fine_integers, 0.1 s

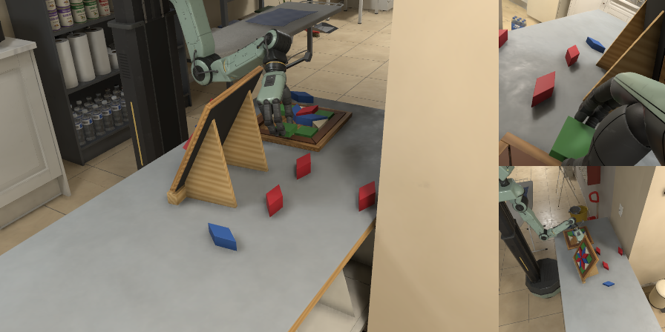R 577 -157 78, 25 2 -97, 10 -99 1, 53, tips 20 19 149, 30 92 150, 8 92 150, -14 51 68. Base. Camera 1323 -1398 755, -51 71 -49, 83 56 -5
57703,-15728,7777,-31094,-1606,-3938,5334,1985,1912,14872,3039,9155,14977,799,9158,15008,-1365,5145,6784,0,0,0

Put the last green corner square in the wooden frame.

52411,-12068,7167,-31013,-1444,-3842,3882,2061,2970,14769,2983,8607,14915,793,8637,14910,-1360,5064,6833,-1,0,-4
